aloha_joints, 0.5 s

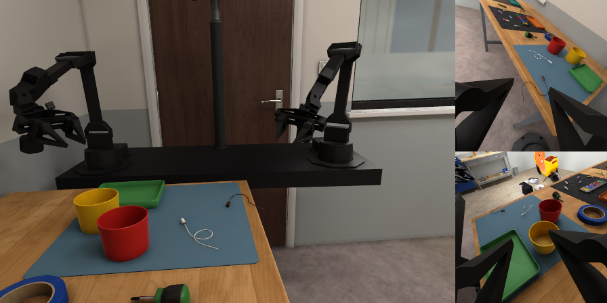R joints -4 3 109 65 62 74, 485 -336 187, 35 77 -53, 93 -36 9, 50. L joints 39 -13 134 121 1 67, 386 204 154, 66 -55 -51, -57 -81 13, 49. Camera 1151 45 343, -96 -1 -27, 0 100 -3
[0.679, -0.230, 2.345, 2.111, 0.013, 1.170, 0.74, -0.067, 0.051, 1.897, 1.128, 1.078, 1.299, 0.76]

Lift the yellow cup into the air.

[0.925, 0.188, 1.827, 2.402, -0.539, 1.116, 0.62, 0.014, 0.388, 1.413, 0.888, 1.280, 1.455, 0.65]
